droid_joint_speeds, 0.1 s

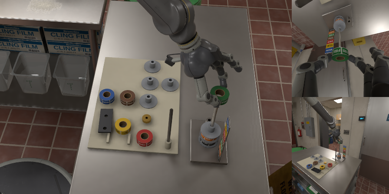R joints -5 48 -37 94 35 20 -97, 722 -316 268, 40 -37 -84, 74 67 5, 48, tips 0 -37 176, 30 96 176, 0 34 178, -30 94 176. Torso joints 986. Base. Camera 233 -884 1137, 26 57 -78, 91 -41 1

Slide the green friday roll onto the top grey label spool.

[0.27, 0.16, 0.49, 0.15, 0.34, -0.84, 0.04, 0.78, 0.000, 0.000, 0.000, 0.000, 0.000, 0.000, 0.000, 0.000, 0.000, 0.000, 0.000, 0.000, 0.000, 0.000, 0.000, 0.00]
